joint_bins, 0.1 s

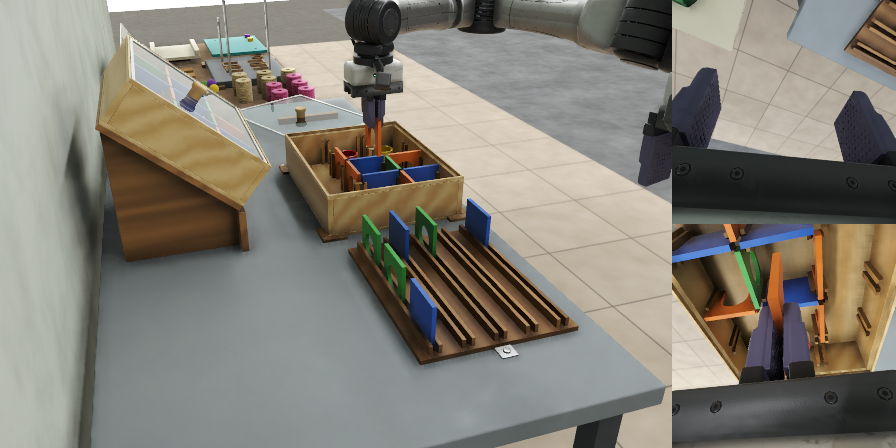R joints 110 94 -108 112 90 -93 -57, 365 -538 963, 0 1 -100, 97 -26 0, 5. L joints 104 34 -85 114 106 -97 81, 436 107 1082, 0 0 -100, 0 -100 0, 94. Torso joints 268. Base. Camera 1001 388 1330, -45 -76 -46, -85 52 -2

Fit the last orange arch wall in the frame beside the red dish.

134 130 122 113 126 128 111 0 127 128 127 129 127 129 128 255 130 128 128 128
